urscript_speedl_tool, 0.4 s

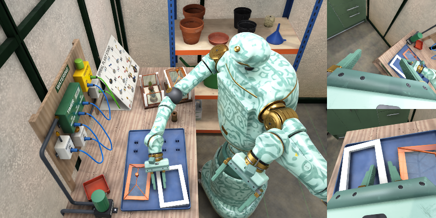R -78 1131 616, 9 67 -74, -99 0 -12, 36. L 164 792 404, -56 77 -30, -58 -11 81, 110. Base. Camera 1154, -4 71 70, 100 5 0

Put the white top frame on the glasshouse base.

speedl(in_tool([0.000, -0.001, -0.001, -0.01, -0.01, -0.01]), a=5) # right
rq_move(255) # right
speedl(in_tool([0.000, 0.000, 0.000, 0.00, 0.00, 0.00]), a=5) # left
rq_move(0) # left
set_base([0.000, 0.000, 0.000])
